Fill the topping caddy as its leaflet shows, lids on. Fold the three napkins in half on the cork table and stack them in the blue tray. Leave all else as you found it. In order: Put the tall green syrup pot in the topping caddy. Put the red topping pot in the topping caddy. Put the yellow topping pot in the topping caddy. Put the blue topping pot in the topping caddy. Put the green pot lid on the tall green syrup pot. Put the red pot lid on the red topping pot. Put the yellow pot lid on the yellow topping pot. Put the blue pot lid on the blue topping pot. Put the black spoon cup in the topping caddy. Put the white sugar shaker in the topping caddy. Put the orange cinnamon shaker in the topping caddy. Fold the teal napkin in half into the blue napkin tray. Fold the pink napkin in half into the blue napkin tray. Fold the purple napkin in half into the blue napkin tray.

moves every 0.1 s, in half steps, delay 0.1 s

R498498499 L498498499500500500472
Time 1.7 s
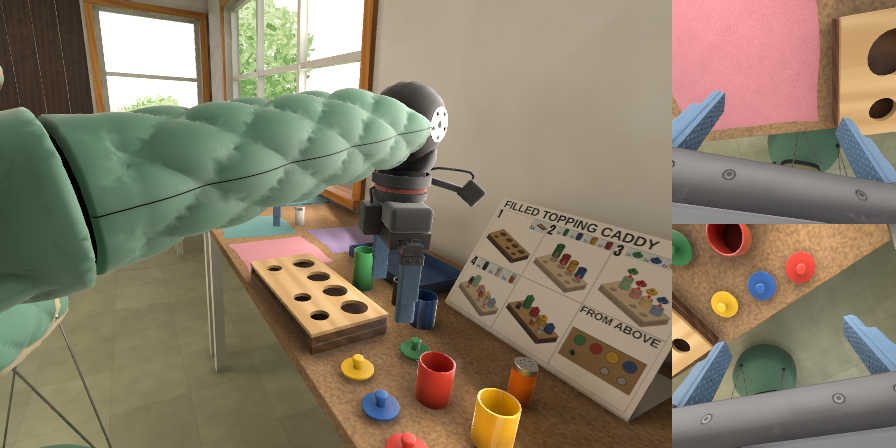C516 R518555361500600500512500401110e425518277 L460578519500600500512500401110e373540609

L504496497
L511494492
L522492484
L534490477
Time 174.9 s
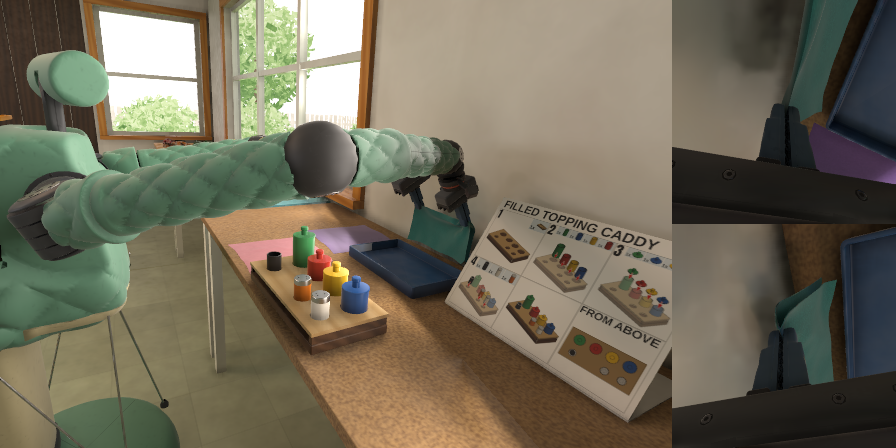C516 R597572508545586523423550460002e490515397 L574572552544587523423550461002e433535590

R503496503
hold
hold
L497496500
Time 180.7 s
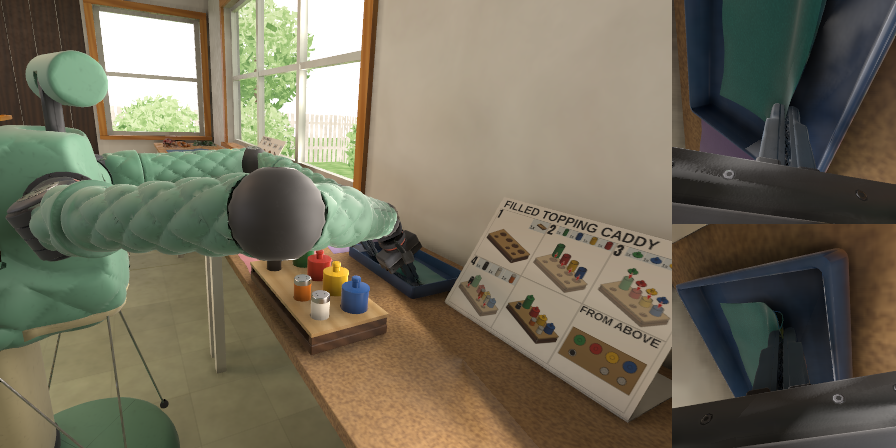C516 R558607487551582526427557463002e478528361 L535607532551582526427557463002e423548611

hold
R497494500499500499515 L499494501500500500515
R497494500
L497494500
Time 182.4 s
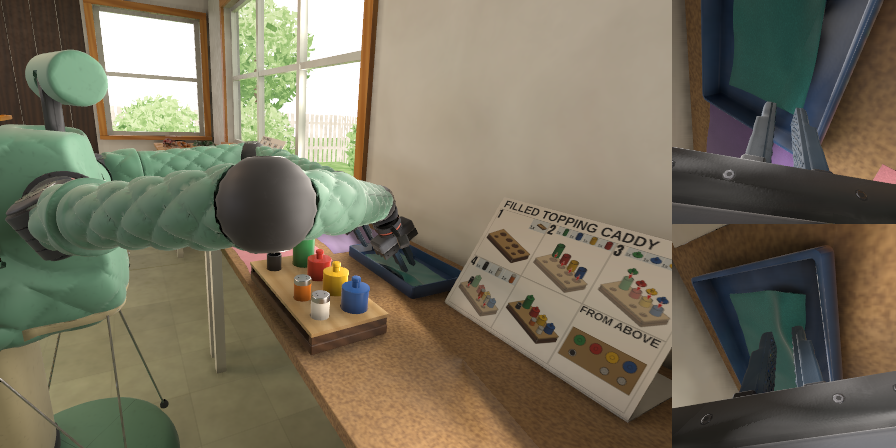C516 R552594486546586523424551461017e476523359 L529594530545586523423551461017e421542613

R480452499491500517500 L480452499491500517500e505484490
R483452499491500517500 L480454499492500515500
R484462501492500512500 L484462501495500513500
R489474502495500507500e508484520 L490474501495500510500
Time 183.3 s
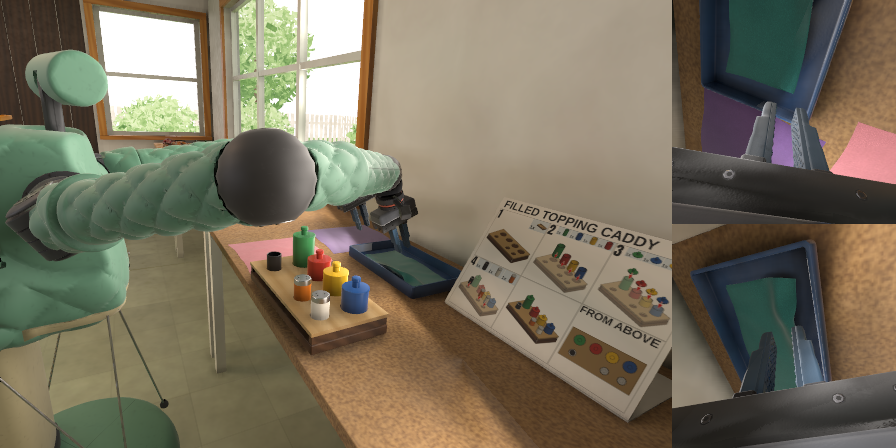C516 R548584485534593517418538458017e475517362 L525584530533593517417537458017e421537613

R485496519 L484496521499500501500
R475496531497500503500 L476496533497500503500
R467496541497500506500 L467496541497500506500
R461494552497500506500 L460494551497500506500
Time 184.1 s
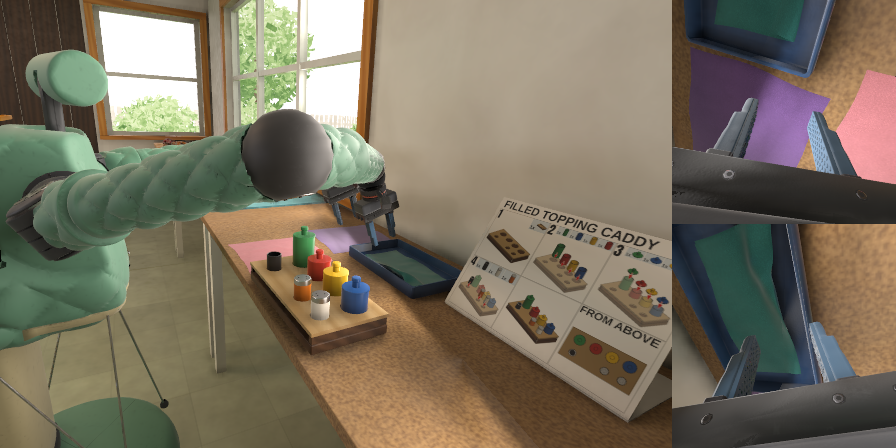C516 R533583505526596513415529456050e481510379 L510583550526596513415529457050e406539631

R448494567497500508500e524486573 L451494567497500508500
R451494564495500507500e522490575 L449496566497500508500
R449494566495500507500e521488576 L448494567497500508500
R445496564497500508500e520492574 L444496563495498510500
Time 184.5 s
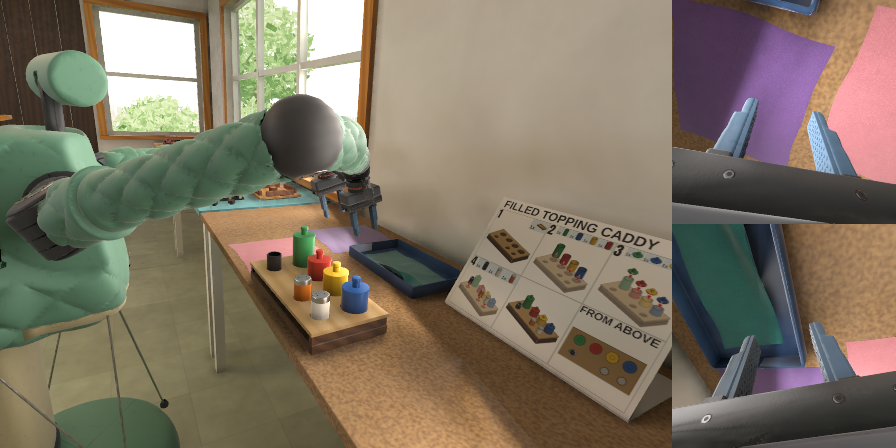C516 R522583520520597510413523455050e485505393 L499582565520598510413522456050e394540642

R440496558495500510500e517494569 L438498557495500510500
R432502547495500510500e515498560 L432502547495500510500
R426506535495500510500e511498550 L426504535495500510500
R423510517495500510500 L424508515495500510500
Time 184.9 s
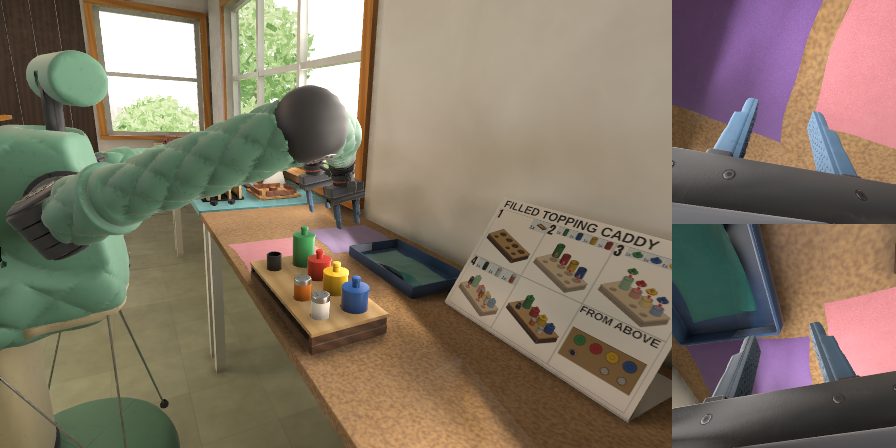C516 R509583530514599507412516455050e486502404 L486583574514599507412515455050e381541652

R424514500497498508500 L424512500495498510500
R426518484497498508500 L424516486497498508500
R430518475497500508500e503508497 L429518473497500508500
R432518467497500508500e500506489 L431520466497500508500
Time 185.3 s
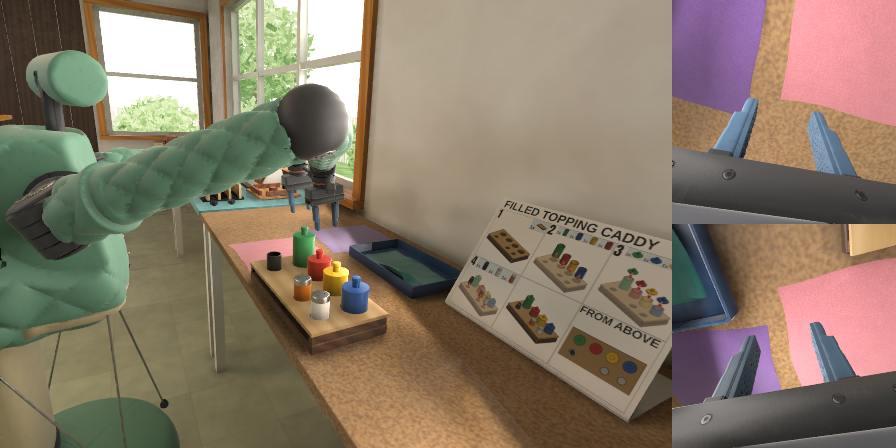C516 R493587529508600504412509454050e486502403 L470586574508600504412509454050e373545657

R434518463495500507500e501510486 L431520463495498507500e491512508
R434522460495500507500e502514485 L432520462495498507500
R438522465497498506500e503514486 L436522463497500506500
R452526474497498506500e507516493 L450526470497500506500
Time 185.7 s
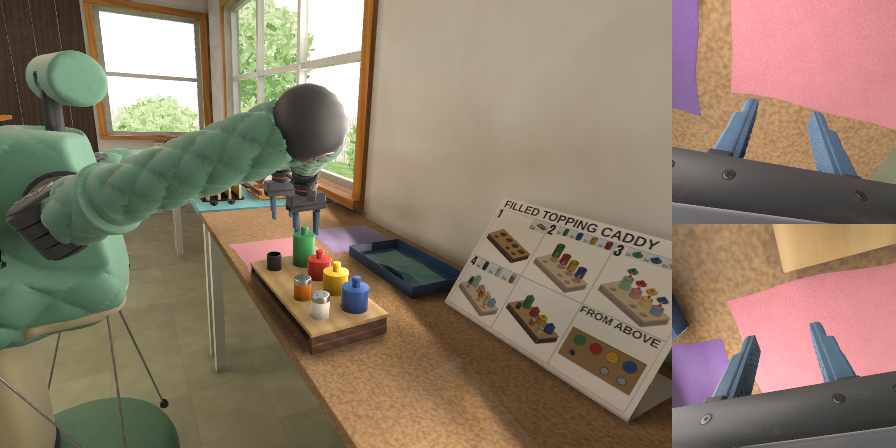C516 R479592521503600501412503454050e486503398 L455591566503600501412503453050e370546658

R465532480497500506500e510520502 L464530479497500506500
R477538486e511522506 L477538486
R485538492e511522509 L486538494
R490538495e512524513 L492540497
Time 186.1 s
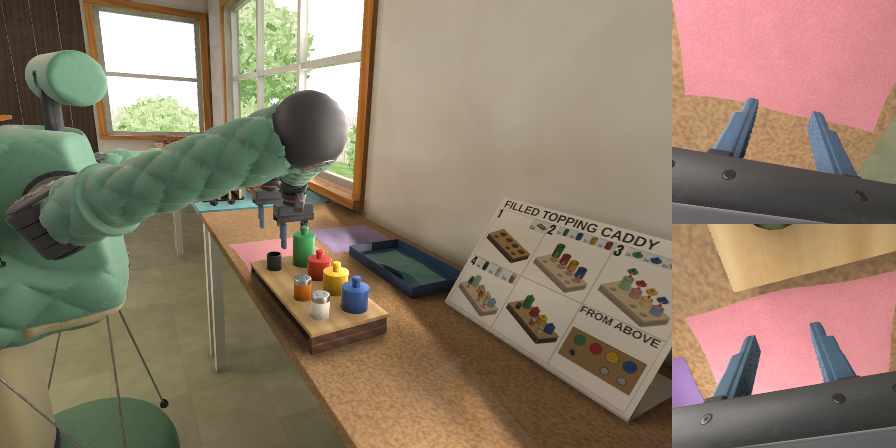C516 R472600517500600500412500453050e487506398 L448599561500600500411500453050e369551659

R496538498e514524515 L496538498
R497530500e512520513 L499530499
R500520500e509516510 L499520499
R500508500 L497510500
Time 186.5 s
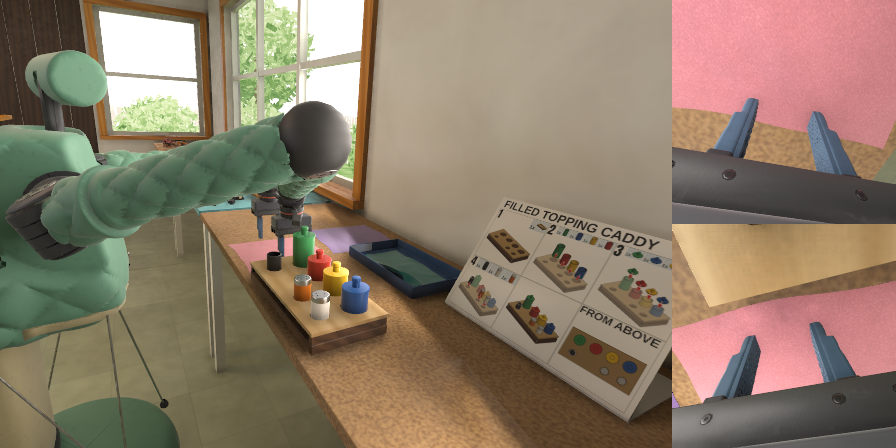C516 R471608517500600500412500453050e488509400 L448607561500600500412500453050e369554659

hold
hold
L499496499
hold
hold
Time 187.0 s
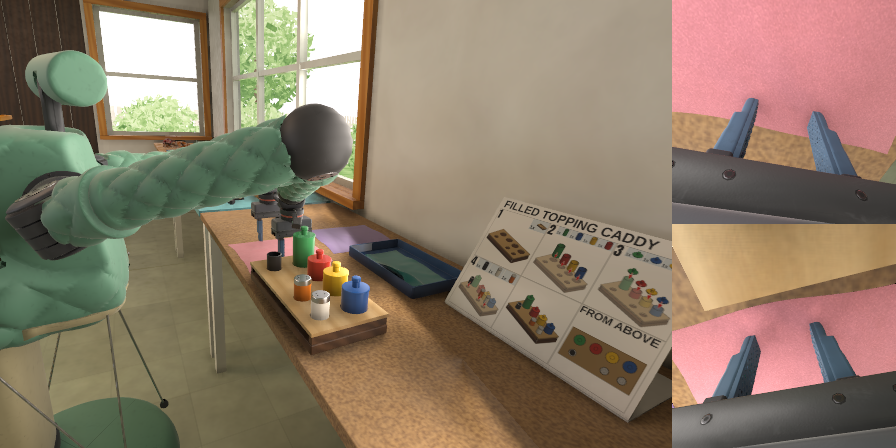C516 R471609517500600500412500453050e488510400 L448608561500600500412500453050e369555659

R499498499 L499498499
R500498497 L500498497
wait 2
R497498500
hold
R497500500 L497500500
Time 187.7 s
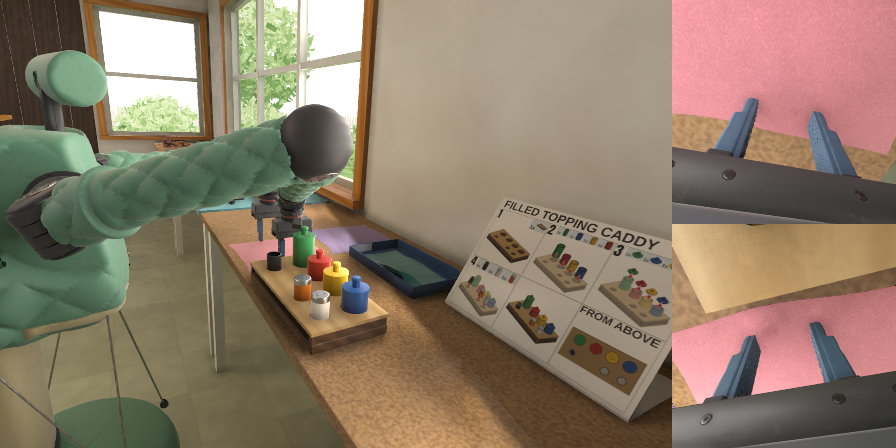C516 R472609517500600500412500453050e488510400 L448608561500600500412500453050e369555659

R497502500 L497504500
R497506500 L497508500
R497506500 L499508499
R497506500 L499508499
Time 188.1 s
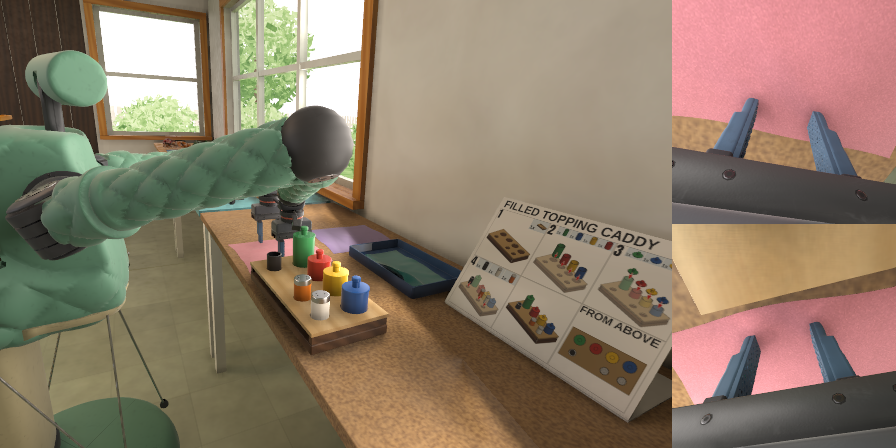C516 R471611517500600500412500453050e489511400 L448611561500600500412500453050e369556659

R497506500 L497506500
R497504500 L497504500
hold
hold
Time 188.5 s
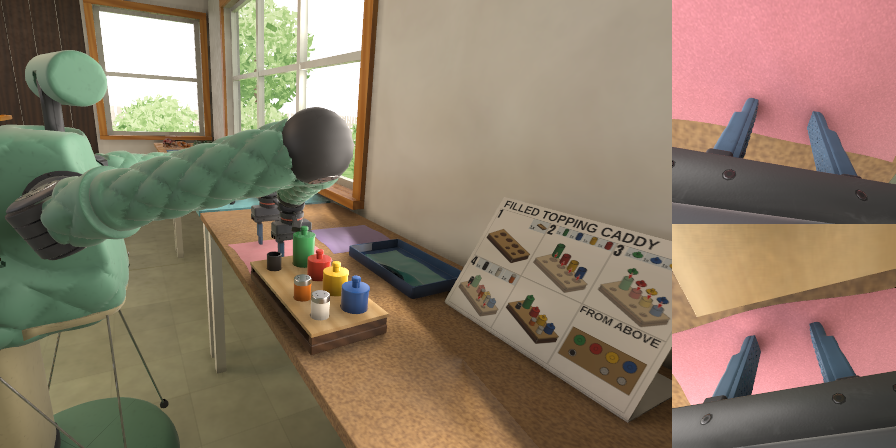C516 R471611517500600499412500453050e489511401 L448611561500600500411500453050e369556659

R497504500500500500495 L499504501500500500495
hold
hold
hold
R500504500501500499495 L499504499500500500495
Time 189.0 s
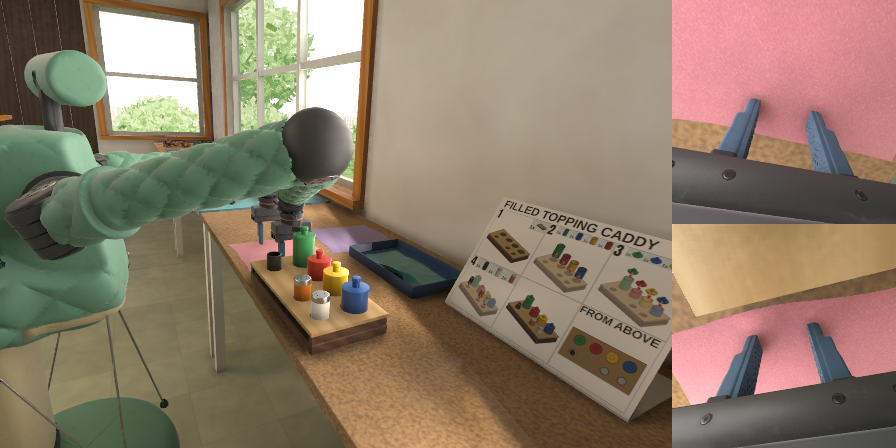C516 R471611517500600499412500453046e489511401 L448611561500600500411500453046e369556659

hold
hold
R500504500
R500504500500500500495 L499502501500500500495
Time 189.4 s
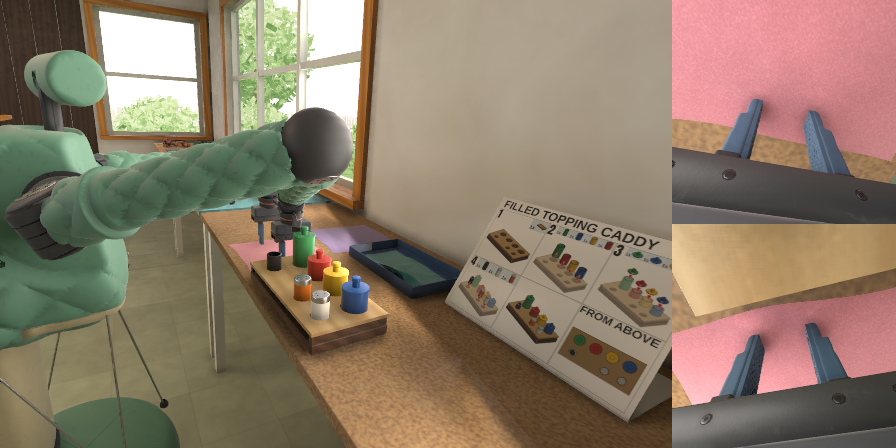C516 R471611517500600500412500453042e489511400 L448611561500600500411500453042e369556659

hold
hold
hold
R499504499500500500496 L499504499500500500495
hold
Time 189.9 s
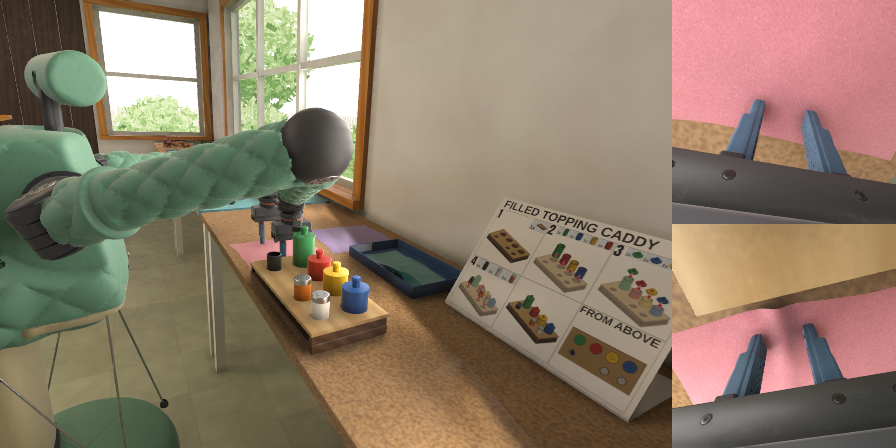C516 R471611517500600499412500453035e489511401 L448611561500600500411500454034e369556659

hold
hold
R497504500501500499494 L497502500500500500495
hold
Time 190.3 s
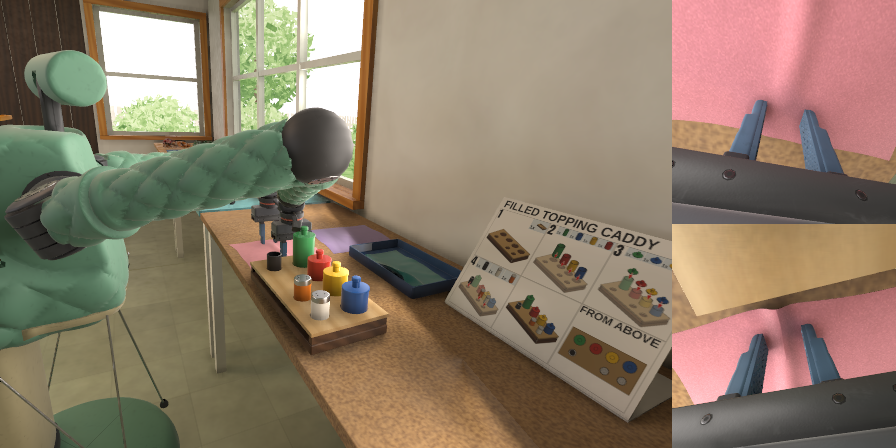C516 R471611517500600500412500453030e489511400 L448611561500600500411500454030e369556659

hold
R500504500
R500504500500502500500
hold
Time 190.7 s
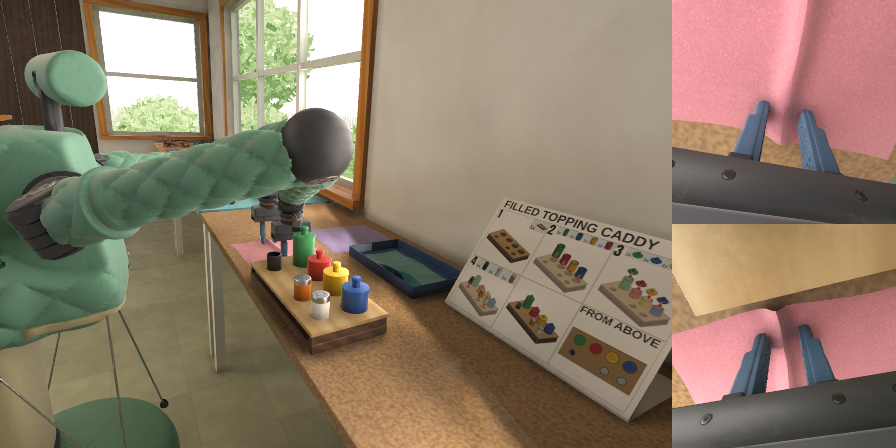C516 R471611517500600500412500453029e489511400 L448611561500600500411500454030e369556659

hold
R499498499500500500500 L499498499
hold
hold
L497498500
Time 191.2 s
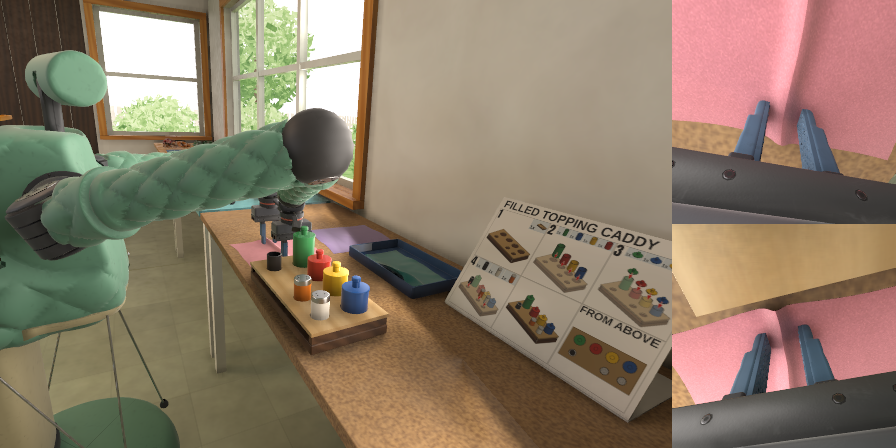C516 R471611517500600499412500453029e489511400 L448611561500600500411500454029e369556659

hold
hold
R497502500 L499502499
R497502500500500500494 L499502499500500500494
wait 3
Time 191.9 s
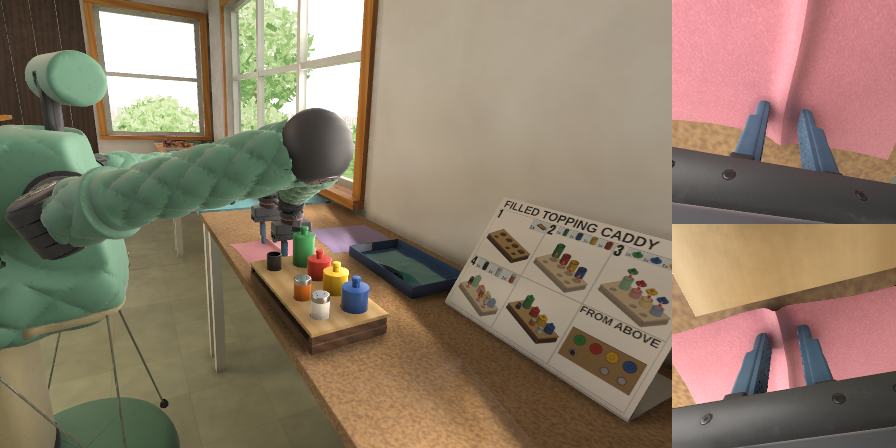C516 R471611517500600500412500453024e489511400 L448611561500600500411500454024e369556659

R499504499500500500496 L499502499500500500495
hold
hold
hold
R500502500500500500494 L499502501500500500496
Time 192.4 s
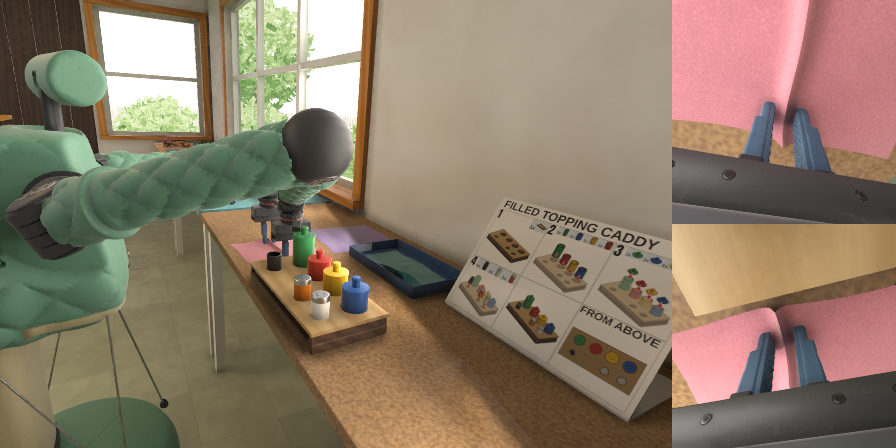C516 R471611517500600500412500453021e489511400 L448611561500600500411500454019e370556659

hold
hold
hold
R499502499500500500496 L499502499500500500495
hold
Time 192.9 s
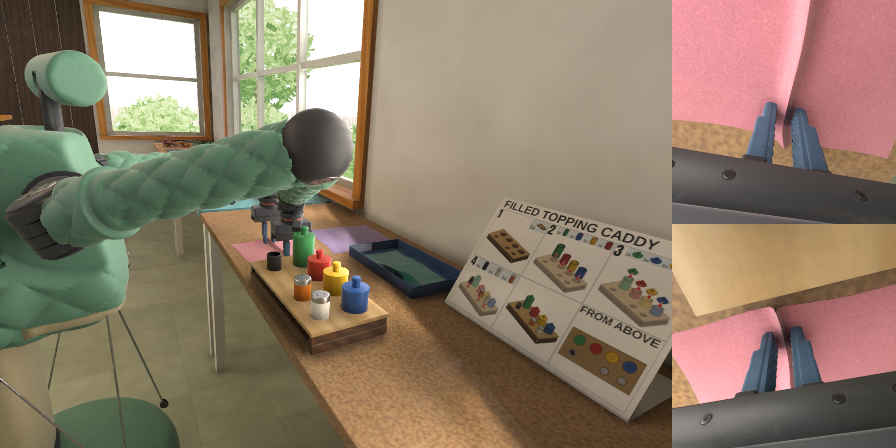C516 R471611517500600500412500453012e489511400 L448611561500600500411500454012e369556659

hold
hold
R497502500500500500495 L497502500500500500495
hold
R499502499500500500503 L499502499500500500503
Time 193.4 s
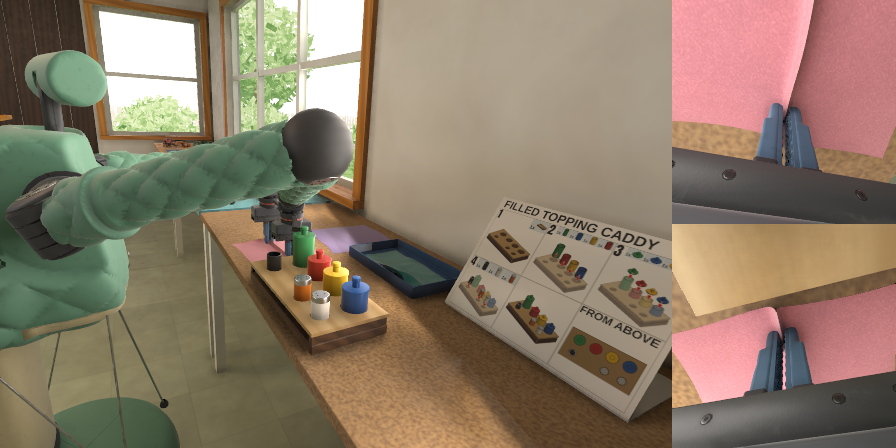C516 R471611517500600500412500453005e489511400 L448611561500600500411500454005e369556659

hold
R499502499500500500495 L499502499500500500495
hold
hold
hold
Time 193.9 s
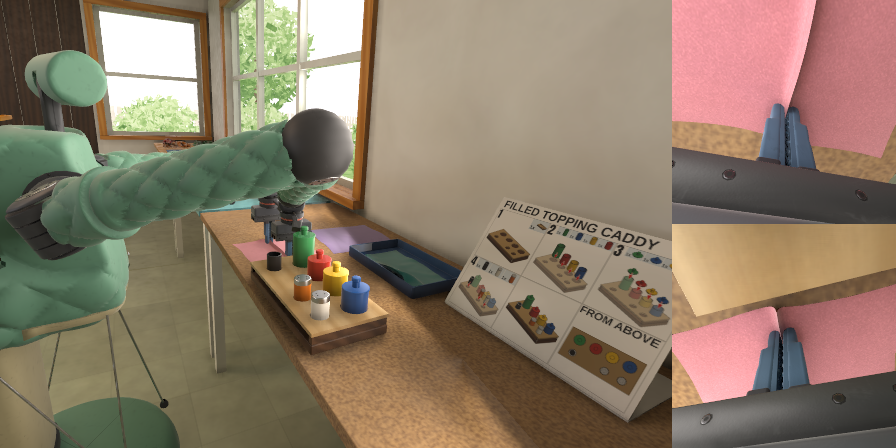C516 R471611517500600500412500453002e489511400 L448611561500600500411500454002e370556659

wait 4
R497494500 L497494500
R497484500 L497484500
R499470499 L499470499
R499460499 L499460499
R496458498 L499458499
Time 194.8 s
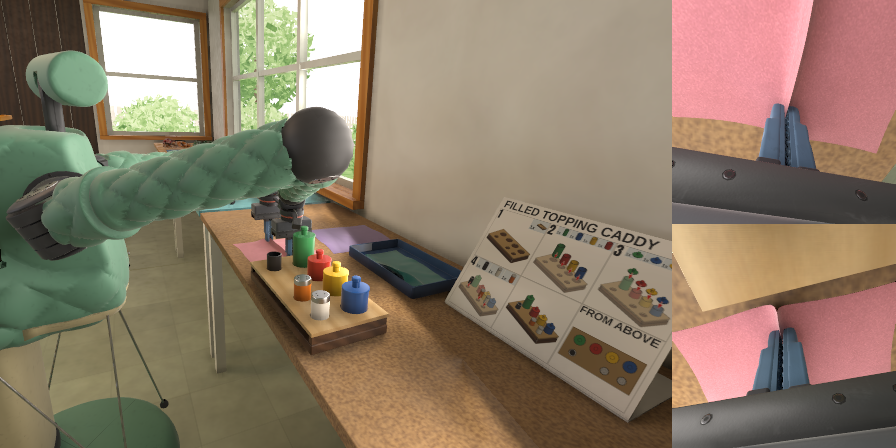C516 R471607517500600500412500453002e488510399 L448607561500600500411500454002e370554659

R497458500e494484500 L499458499
R500458500e493482501 L497458500
R500458500 L499458501
R497458500 L499458499
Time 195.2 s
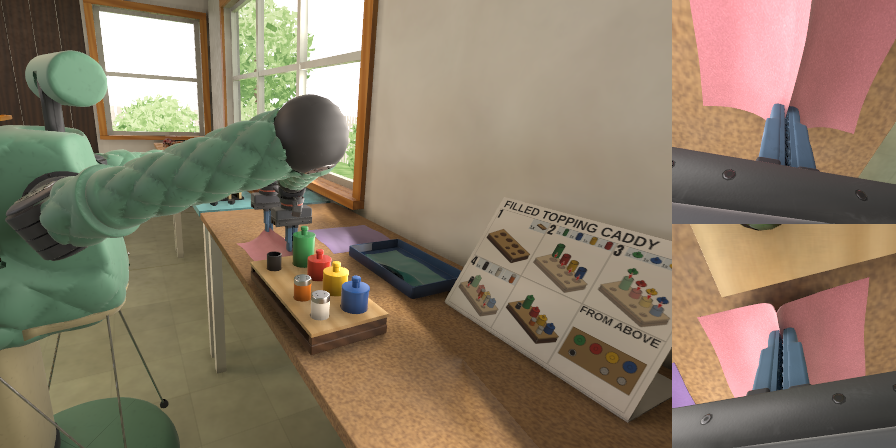C516 R471598517500600500412500453002e486505397 L448598561500600500411500454002e370550659

R497458500 L499458499e504478496
R499458499 L499456499
R499458499 L500458500
R503460503e498486504 L504462502
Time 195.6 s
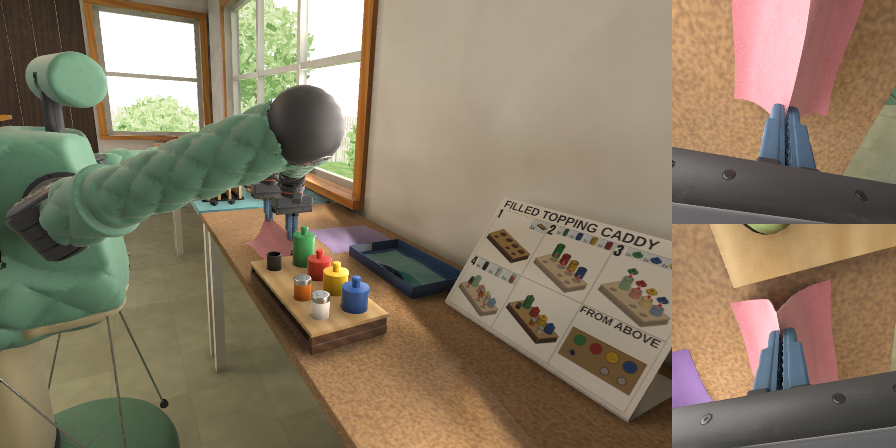C516 R471589517500600500412500453002e484502395 L448589561500600500411500454002e370544658

R510468505 L510468505
R518478511 L517476509
R523488514 L523488514
R528492515 L528494515
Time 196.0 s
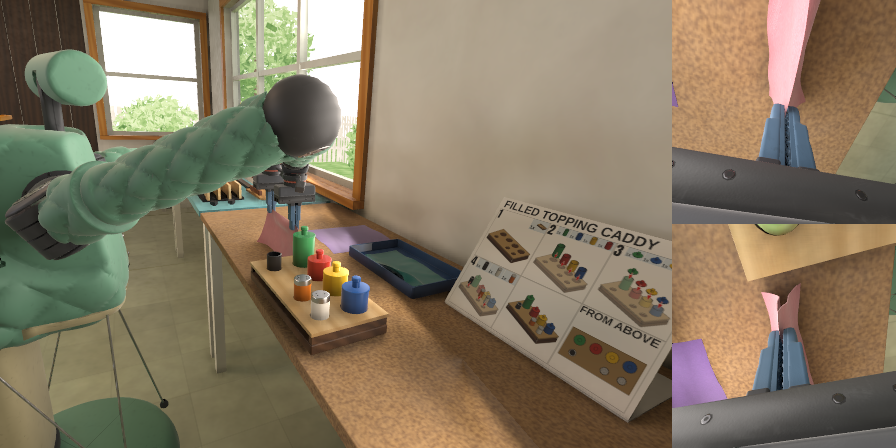C516 R474583518500600499412500453002e484500396 L451583563500600500411500454002e371542658

R528496515 L528498515
R526504514 L528502515
R528508515e510510523 L526508514
R528512515e510510526 L526512514
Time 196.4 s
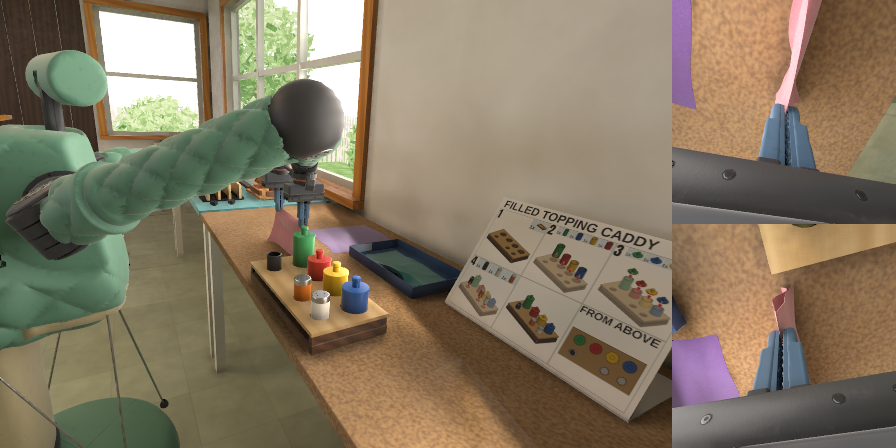C516 R482584522500600499412499453002e485501399 L458584566499600500411500454002e372543657

R526512514 L525514515
R523516514 L525516515
R523518514 L523518514
R522522512 L522520512
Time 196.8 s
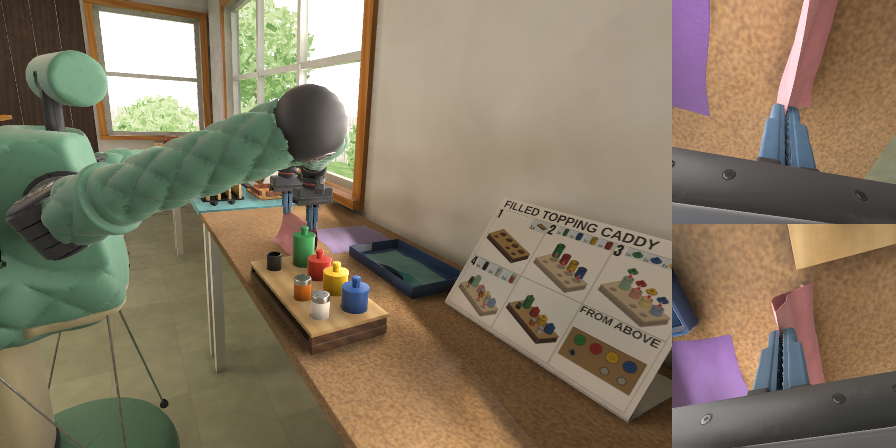C516 R488588526500600499412499453002e487504403 L464588570500600500411500454002e374546656

R521522511 L521522511
R521522511 L519524509
R519524509 L519524509
R518524511e512516525 L518522511e509512495
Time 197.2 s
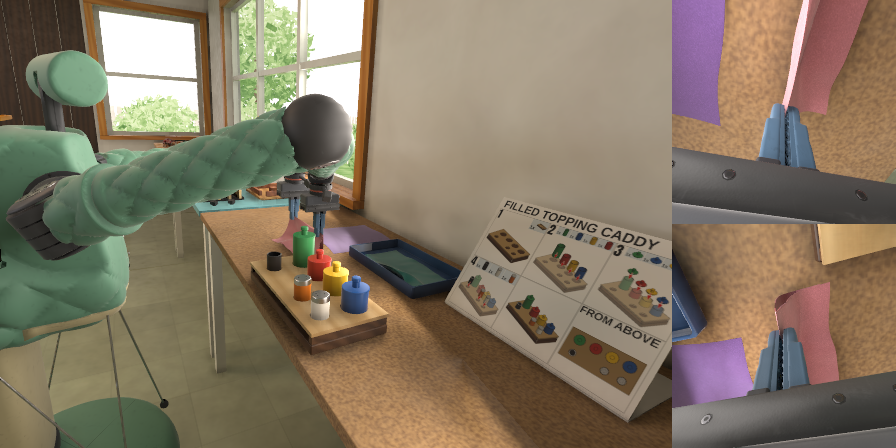C516 R492593528500600499412499453002e489507406 L469594572499600500411500454002e375549656

R518524511 L518522511
R518524511 L518524511
R517524509 L517526509
R517524509 L517524509
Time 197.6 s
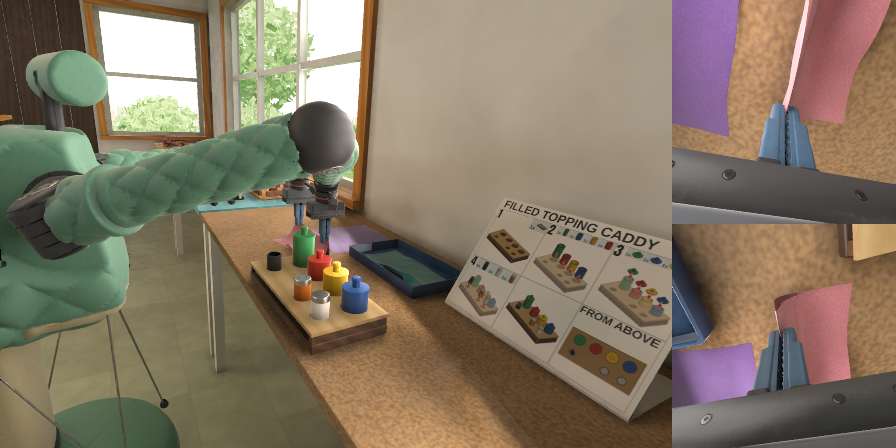C516 R497599531500600499412500453002e490510410 L473599575500600500411500454002e377551655

R515522508 L515522508
R513520505 L511518506
R510516505 L510516505
R507516505 L507516505
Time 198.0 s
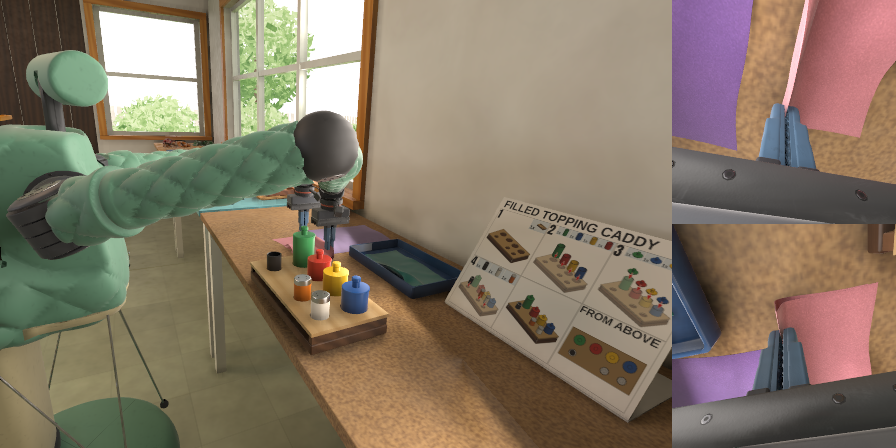C516 R500605532500600499412500453002e492513412 L476605576500600500411500454002e378554654

R507516505 L507516505
R506514503 L506516503
R504512502 L504512502
R501506501 L503506500
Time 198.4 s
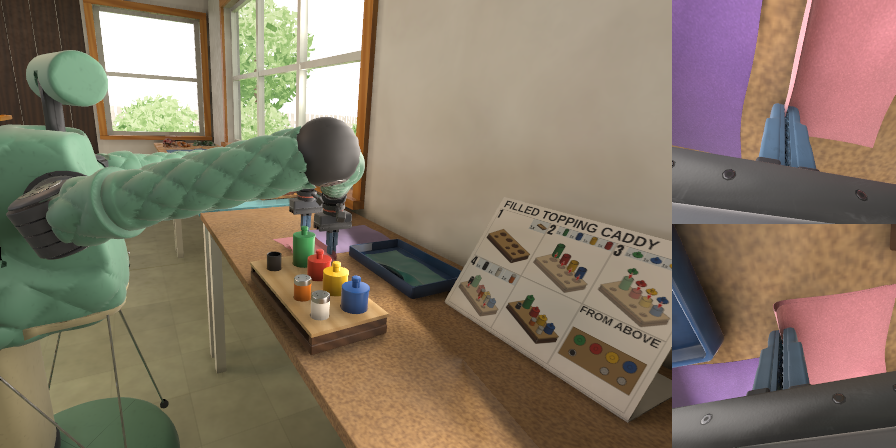C516 R502609533500600500412500453002e493515413 L478609578500600500411500454002e378556654

Re504506516
hold
hold
hold
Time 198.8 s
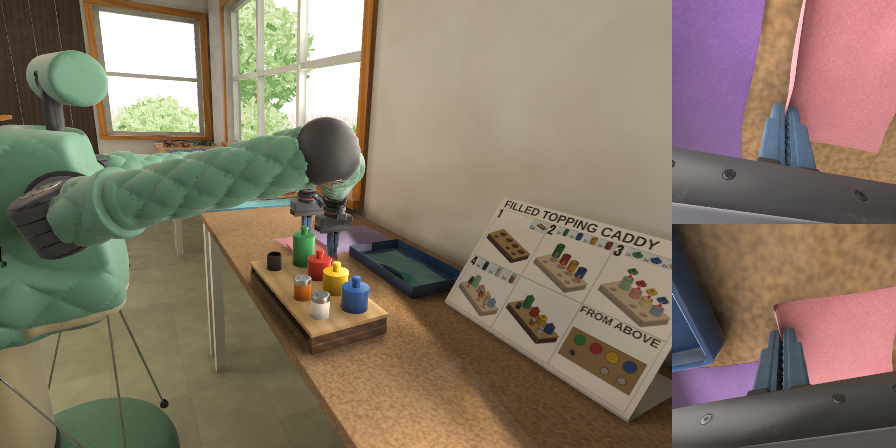C516 R502609534500600499412500453002e493514414 L479610578500600500411500454002e379556654

hold
hold
R497498497
hold
hold
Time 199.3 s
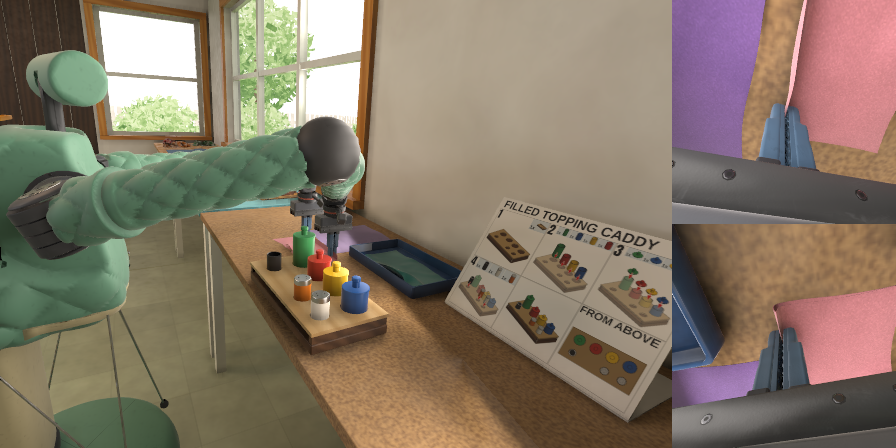C516 R502609533500600500412500453002e492514413 L479610577500600500411500454002e379556654

hold
R497490500 L497490500
R497482500 L497482500
R499472499 L499472499e506490497
